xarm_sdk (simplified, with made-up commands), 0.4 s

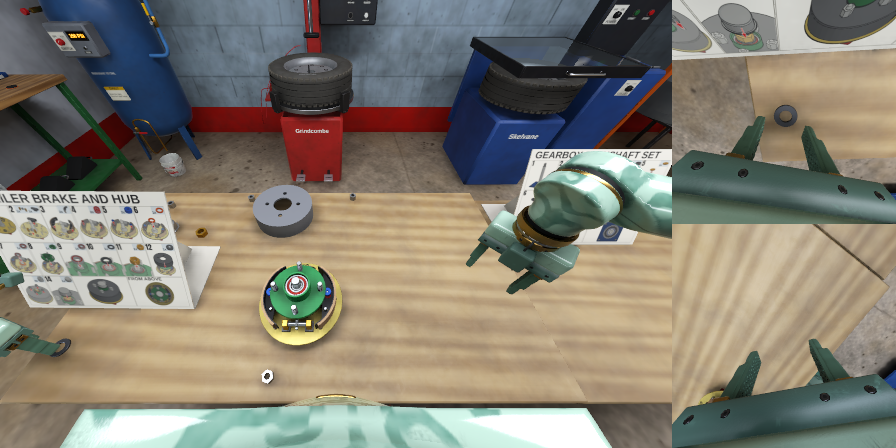R 336 -302 188, 0 0 -100, -72 -69 0, 68. L 245 636 47, -1 1 -100, -28 -96 -1, 52. Base. Head 0 50. Camera 132 0 579, 64 0 -77, 0 -100 0
right.set_servo_cartesian([336.3, -301.6, 188.3, 179.9, 0.3, -46.5])
right.set_gripper_position(524)
left.set_servo_cartesian([244.7, 636.0, 47.4, -179.6, 0.7, -16.5])
left.set_gripper_position(404)
base.move(0.0, 0.0, 0.0)
head.move(-0.1, 50.0)

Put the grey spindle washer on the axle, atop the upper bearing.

right.set_servo_cartesian([336.5, -301.4, 188.2, 179.9, 0.4, -46.5])
left.set_servo_cartesian([247.3, 633.5, 17.0, -179.6, 0.6, -16.4])
base.move(-0.1, -0.2, 0.0)
